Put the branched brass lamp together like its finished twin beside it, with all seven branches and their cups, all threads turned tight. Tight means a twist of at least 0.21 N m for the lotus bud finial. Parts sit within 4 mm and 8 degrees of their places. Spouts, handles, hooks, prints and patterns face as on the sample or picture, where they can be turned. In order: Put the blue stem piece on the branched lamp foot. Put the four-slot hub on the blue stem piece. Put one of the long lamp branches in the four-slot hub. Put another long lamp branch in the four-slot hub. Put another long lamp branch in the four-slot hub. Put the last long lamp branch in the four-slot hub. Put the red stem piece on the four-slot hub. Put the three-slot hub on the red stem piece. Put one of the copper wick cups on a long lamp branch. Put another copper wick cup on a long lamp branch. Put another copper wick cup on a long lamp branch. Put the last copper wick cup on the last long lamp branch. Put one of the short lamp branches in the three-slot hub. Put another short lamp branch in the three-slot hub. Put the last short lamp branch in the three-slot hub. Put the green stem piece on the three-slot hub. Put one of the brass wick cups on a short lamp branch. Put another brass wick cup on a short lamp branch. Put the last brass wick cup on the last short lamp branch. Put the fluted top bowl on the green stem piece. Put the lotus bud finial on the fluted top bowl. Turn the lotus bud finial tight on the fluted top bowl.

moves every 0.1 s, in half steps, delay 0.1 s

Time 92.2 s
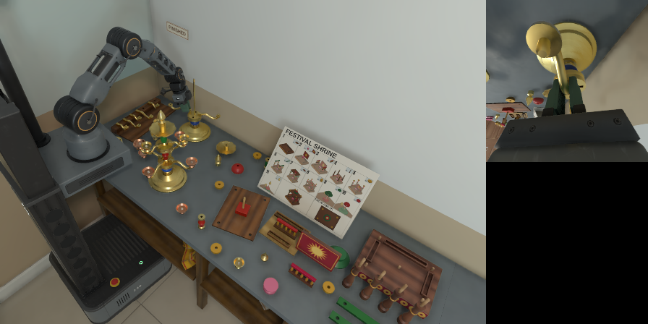C545 R451745586528596497516499599011e403639536

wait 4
R500508500
R500516500
R500520500
R499516502
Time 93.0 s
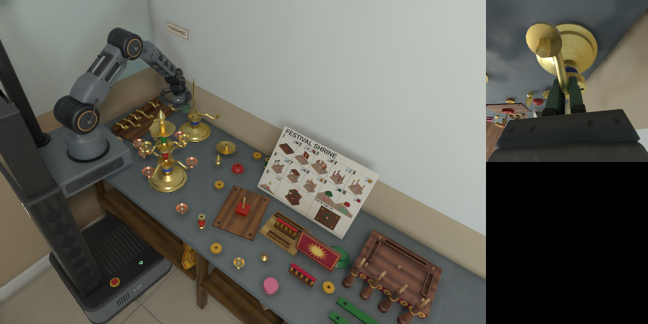C545 R451746586528596497516499599011e403640537

R498510499
hold
hold
hold
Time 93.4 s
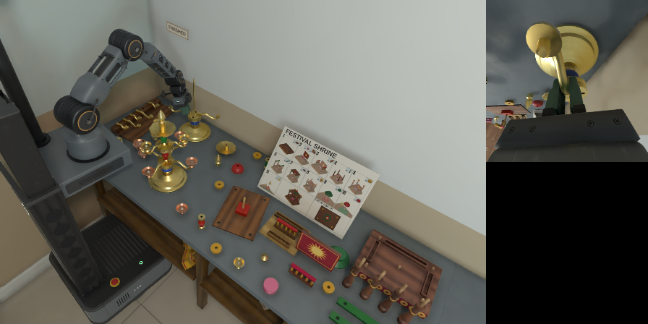C545 R451749586528596497516499599011e404641537

R498500499500494500500
R498500495500484500500
R498498492499476502500
R497498489499470502500
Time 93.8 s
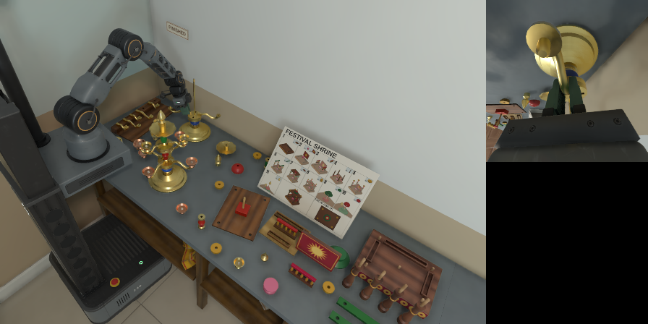C545 R451749586529596498511498599011e404641537

R498500487500470500500
R498500487500472500500
R499500493500478500500
R498500495500486500500
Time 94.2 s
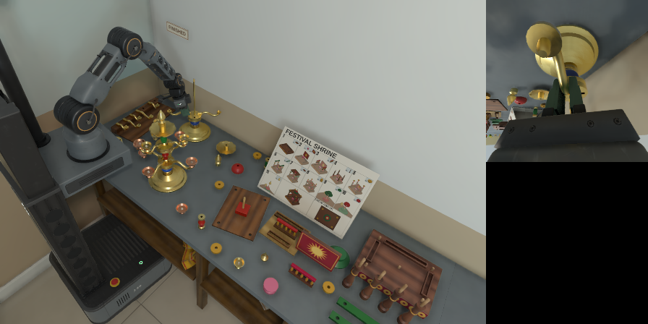C545 R451749583528596505488499599011e404638535

hold
R498500499499502502500
R499500502499506502500
R499500502500506500519
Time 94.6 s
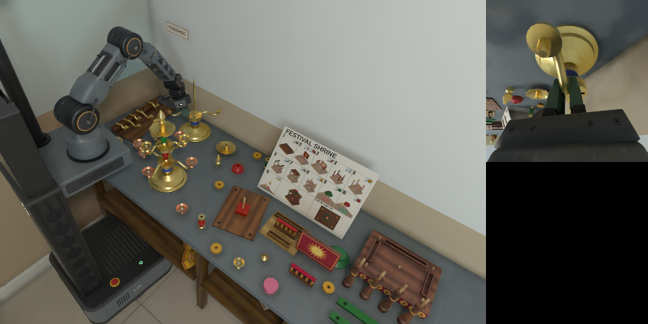C545 R451749583528596505485499599011e404638534

R499500502500504500500
hold
hold
hold
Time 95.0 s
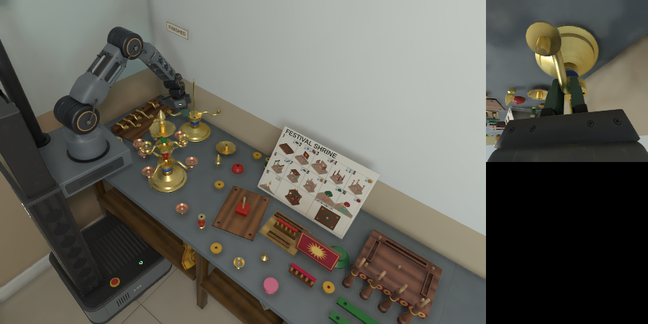C545 R450749583528596505487499599019e404638535

hold
hold
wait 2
R496480500
R489460499
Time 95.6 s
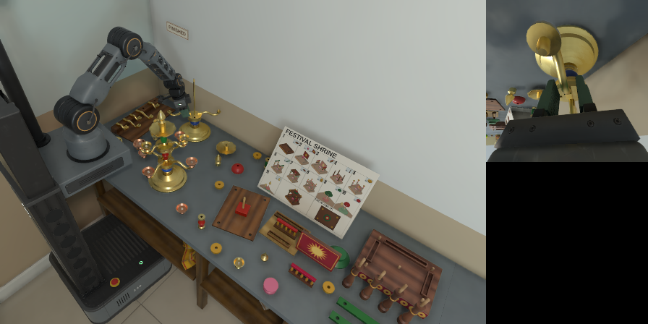C545 R450749583528596505487499599030e404638535

R479450500499504502500
R470452504499510506500
R447456514499518513500
R424460522499524518500
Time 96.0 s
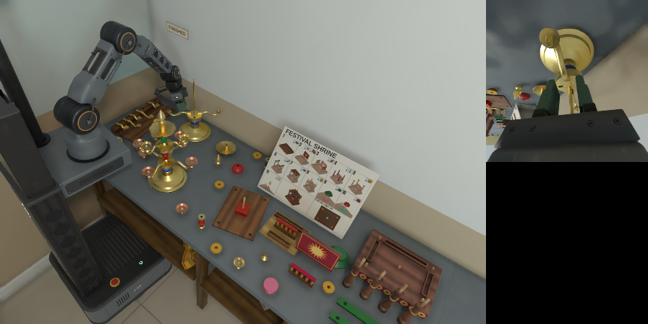C545 R445739584525597503492499600030e400632532

R406478530501528519500
R397500532501530519500
R397524532501528519500
R399538533502528517500
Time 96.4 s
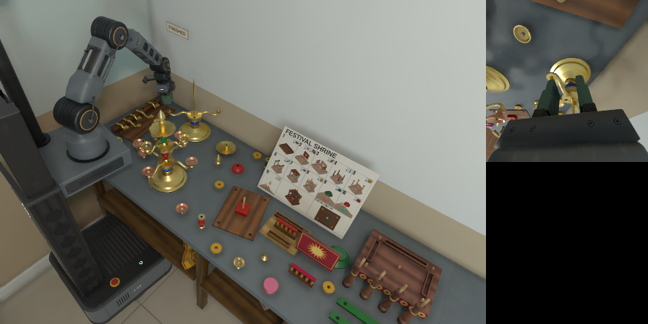C545 R428735589514599500510498599030e393629532

R404548533504526518500
R405552534505526516500
R407556535506524515500
R409556536506524515500
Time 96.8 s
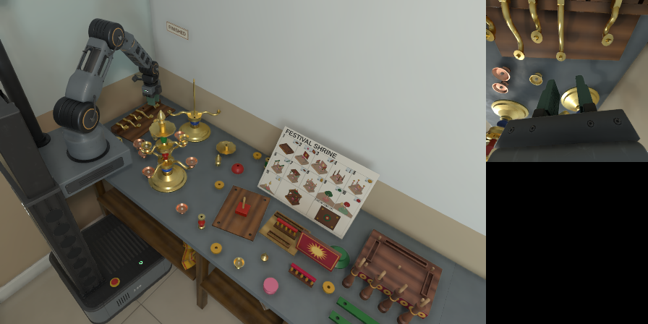C545 R404745597500600501532499595030e387634539

R416554536507522516500
R425548531507520516500
R444538526507514513500
R464526519505508507500
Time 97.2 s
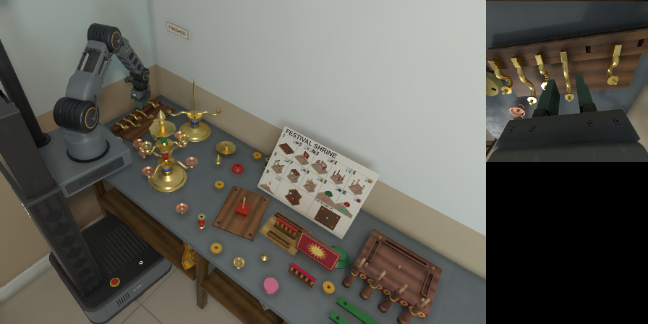C545 R389755603491599505545499590030e382641547

R482514508503504504500
hold
hold
hold
hold
